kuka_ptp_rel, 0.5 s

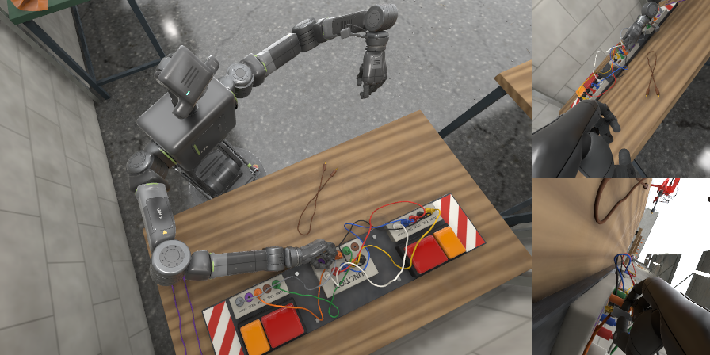R joints 114 26 -128 82 114 13 -84, 715 -44 901, 94 11 -32, -13 99 -2, 0, tips 17 40 105, 18 62 107, 6 45 63, -10 42 56, -22 42 51. L joints 85 82 -38 87 110 -98 -33, 418 473 1042, 0 0 -100, -70 71 0, 15, tips 17 -25 106, 17 -68 108, 6 -43 75, -10 -40 66, -21 -39 60. Torso joints 182. Base. Camera 552 -159 1781, -23 21 -95, 76 65 -4

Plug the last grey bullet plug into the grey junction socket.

R: PTP_REL {A1 0.72, A2 0.43, A3 -0.81, A4 1.12, A5 0.95, A6 0.59, A7 -0.67}
L: PTP_REL {A1 0.01, A2 0.04, A3 0.02, A4 0.07, A5 0.03, A6 0.00, A7 0.05}
